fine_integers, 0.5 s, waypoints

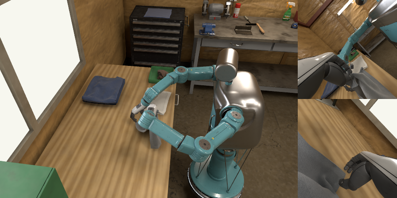R 643 82 877, -9 -2 -100, 96 27 -9, 30, tips 15 24 124, 21 70 125, 4 70 125. L 525 243 1078, 2 -37 -93, -3 93 -37, 0, tips 16 -42 123, 21 -59 126, 3 -53 124. Base. Camera 409 1161 1979, 12 -76 -64, -99 -16 1
64311,8214,87704,-18586,-24604,1132,3027,1519,2447,12419,2100,6956,12526,435,6992,12538,52528,24348,107765,-595,30709,-5967,0,1591,-4210,12259,2106,-5857,12568,268,-5347,12403,0,0,0

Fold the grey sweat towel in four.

64157,8426,84543,-18740,-25011,269,3297,1515,2270,12418,2103,7013,12521,338,7039,12539,52510,24321,107789,-588,30713,-5959,0,2042,-7519,10354,1946,-3115,11186,464,-4329,11832,-1,-1,0
